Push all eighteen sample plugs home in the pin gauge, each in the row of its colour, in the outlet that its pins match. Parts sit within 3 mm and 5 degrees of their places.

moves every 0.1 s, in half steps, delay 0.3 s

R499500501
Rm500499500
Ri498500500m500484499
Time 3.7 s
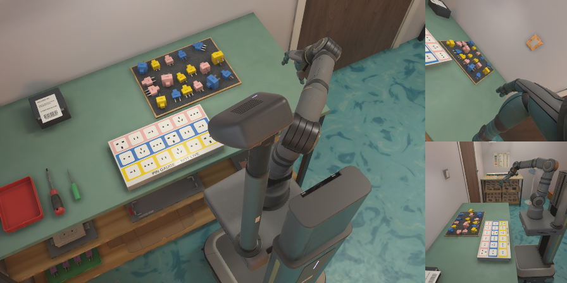C559 R556781493500600500449500586081t513490603i518589604m503590605e544729399

Ri496500500m500463488
Ri496500500m501453468
Ri497500500m502464463
Rm501484473
Rm501496488
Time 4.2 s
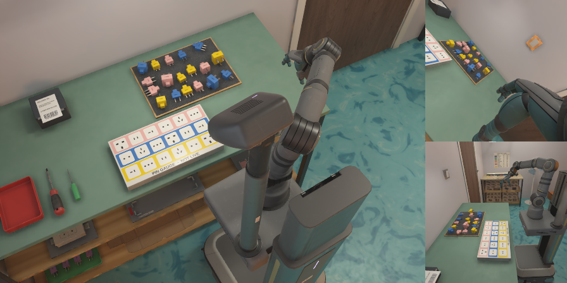C559 R556781492500600500449500586073t513490603i515589604m503562599e544729399

Rm500499494
Rm500500496
R494504511497500494500t500506501i500495501m500500497
R483512523497500484500t500511501i500489501
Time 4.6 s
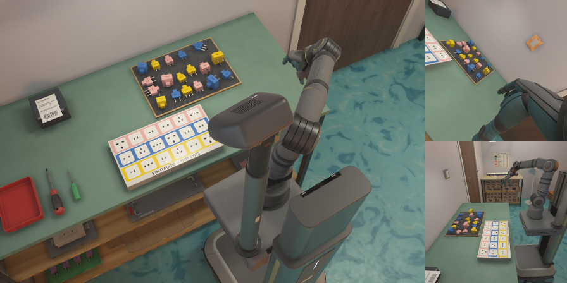C559 R556781492500600500449500586061t513490603i513589604m505537566e544729399

R464526549493500469500t500512501i500487501
R438544578491500451500t500512500i500487500
R417558602492498440500t500512500i500487500
R404570620495494437500t500512500i500488500
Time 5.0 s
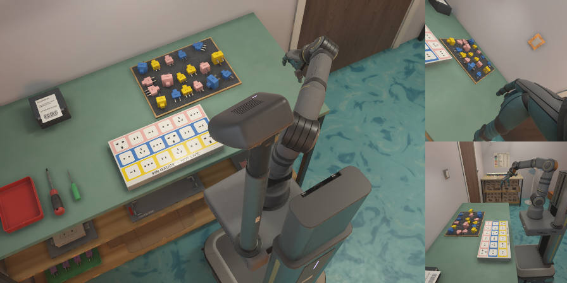C559 R555782494504600499449503586049t513497604i513580605m505537563e543729400

R397574628499488442500t500513500i500489500
R394576631502484452500i500495500
R396576629507482464500t500497500i500499500
R399576627510482475500t501508498i501488497m500500499
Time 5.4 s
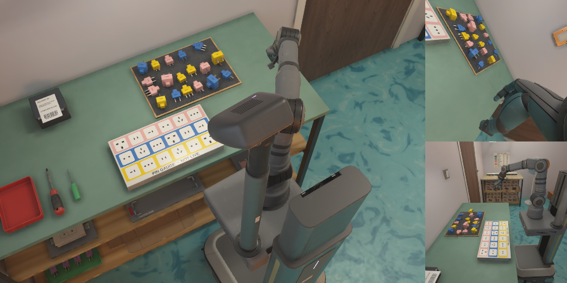C559 R541793512538592494452525584024t513513605i513563605m505537562e533728418

R402576627512482489500t500502500i500498500m501500500
R403576628514484504500t500510499i500492499m500500499
R406576628516488518500t501520494i502483494m500500498
R409574629517494528500t499499501i499503501m500500501
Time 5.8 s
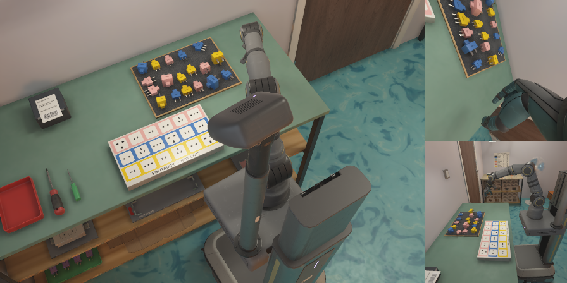C559 R526804533554584501449531580014t513519604i514555604m505537562e521736437

R413570625517500536500t500493501m500500501
R418568621516508545500
R431556603515510543500
R449544578511510536500i500502500
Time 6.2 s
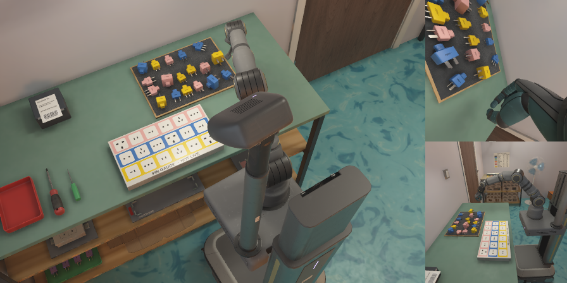C559 R512815551546588509443521580003t513528603i514551604m505537562e516745450

R469524549509508524500
R485512525
hold
hold
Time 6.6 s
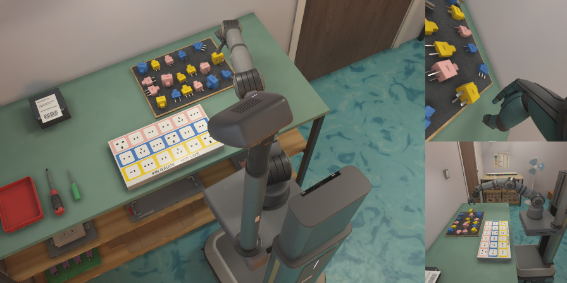C559 R501824567527595513445504583016t513519604i513559606m505537562e517761463

hold
hold
hold
hold
B499499501
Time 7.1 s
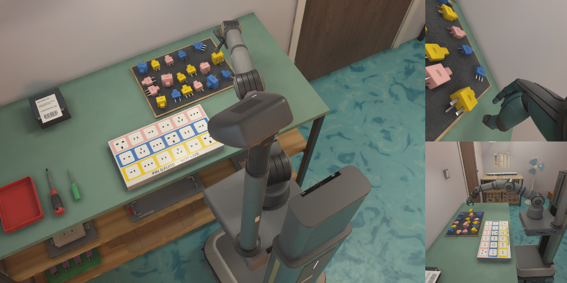C559 R499825569523596515446500584016t513519604i513560605m505537562e517764465

B497495505
B493489511
B489483517
B486478523
B483472528
B480467533
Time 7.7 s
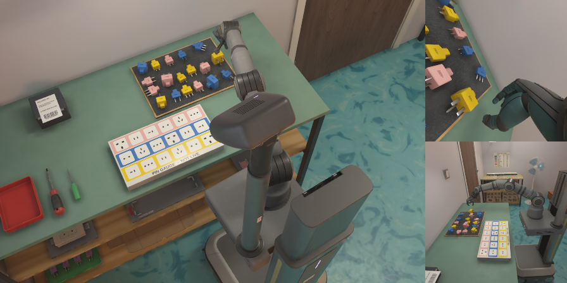C559 R499825568523596515445500584016t513519604i513560605m505537562e518764465

B476462538
B473457544
B471452548
B469448552
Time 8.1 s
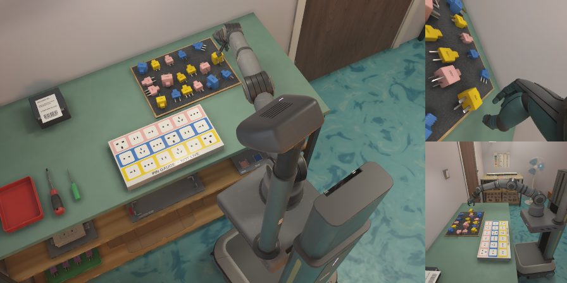C559 R499825564522596517438500579016t513519604i513560605m505537562e528764462

B467444555
B465441559
B464438562
B463435565
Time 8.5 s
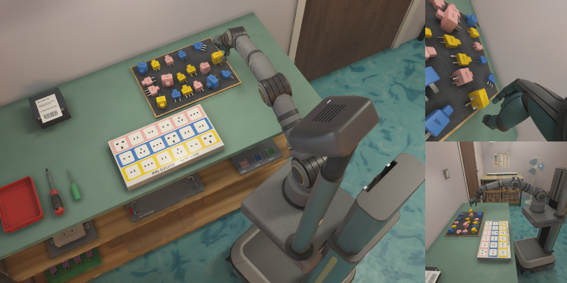C559 R499825557519596520428500569016t513519604i513560605m505537562e543764460

B462433566
B460432567
B460431568
B460430569
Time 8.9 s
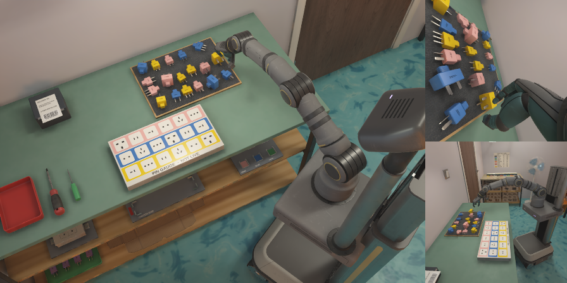C559 R500825549516596523418500558016t513519604i513560605m505537562e556764460

B460430570
B460431569
B461432567
B462434565
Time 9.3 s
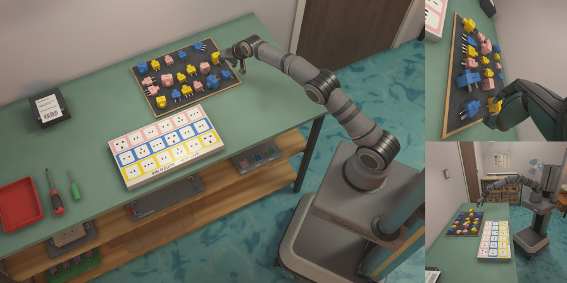C559 R504825540512596525409500542016t513519604i513560605m505537562e575764464

B463436564
B464439562
B466442558
B468445554
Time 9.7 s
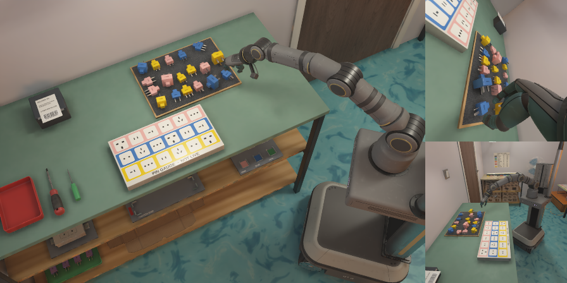C559 R509825532507596527403500524016t513519604i513560605m505537562e593764470

B470449551
B472453547
B474458542
B477463537
